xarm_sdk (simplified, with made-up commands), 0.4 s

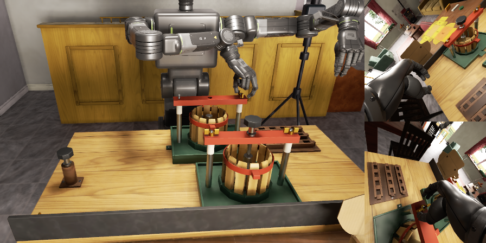R 293 216 249, 0 0 -100, 71 71 0, 46, tips 15 15 124, 24 75 125, 7 76 126, -10 40 66, -22 39 60. L 419 506 371, 0 0 -100, -96 26 0, 19, tips 15 -29 125, 24 -64 126, 7 -64 126, -10 -40 66, -21 -39 60. Base. Camera 1340 -110 674, -88 7 -46, 7 100 0
right.set_servo_cartesian([292.8, 216.0, 248.5, 179.9, 0.1, 134.9])
right.set_gripper_position(403)
right.move_thumb(14.7, 14.9, 124.1)
right.move_index(23.5, 75.3, 125.4)
right.move_middle(6.6, 75.6, 125.8)
right.move_ring(-9.6, 39.9, 66.1)
right.move_little(-21.7, 39.3, 59.8)
left.set_servo_cartesian([418.8, 505.6, 371.0, -179.8, 0.0, -105.2])
left.set_gripper_position(173)
left.move_thumb(14.5, -29.4, 124.6)
left.move_index(23.7, -63.8, 125.8)
left.move_middle(6.6, -64.0, 125.9)
left.move_ring(-9.6, -39.8, 65.7)
left.move_little(-21.3, -39.0, 59.7)
base.move(0.0, 0.0, 0.0)

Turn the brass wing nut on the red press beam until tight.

right.set_servo_cartesian([291.1, 225.5, 249.3, 179.9, 0.1, 134.8])
right.set_gripper_position(370)
right.move_thumb(17.1, 19.2, 124.1)
right.move_index(23.5, 75.4, 125.4)
right.move_middle(6.6, 75.7, 125.7)
right.move_ring(-9.7, 40.0, 66.3)
right.move_little(-21.3, 39.2, 59.0)
left.set_servo_cartesian([418.9, 505.8, 370.4, -179.8, 0.0, -105.2])
left.move_thumb(14.6, -29.3, 124.7)
left.move_index(23.7, -63.9, 125.8)
left.move_ring(-9.6, -39.7, 65.7)
left.move_little(-21.1, -39.0, 59.8)
base.move(0.0, 0.1, 0.0)
